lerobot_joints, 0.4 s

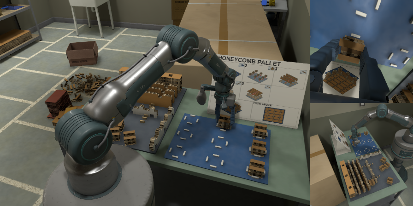R joints 83 62 73 0 45 -27, 118 -668 47, 0 0 -100, 83 57 0, 54. Torso joints 251. Base. Camera -543 114 872, 69 -43 -58, -56 -83 -5
{"j1.pos": 82.5, "j2.pos": 61.7, "j3.pos": 73.2, "j4.pos": 0.0, "j5.pos": 44.7, "j6.pos": -26.9, "grip.pos": 60, "t1.pos": 250.9, "forward.pos": 0.0, "left.pos": 0.0, "turn_left.pos": 0.0}

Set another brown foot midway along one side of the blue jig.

{"j1.pos": 82.6, "j2.pos": 62.8, "j3.pos": 72.9, "j4.pos": 0.0, "j5.pos": 43.9, "j6.pos": -27.0, "grip.pos": 53, "t1.pos": 250.9, "forward.pos": 0.0, "left.pos": 0.0, "turn_left.pos": 0.0}
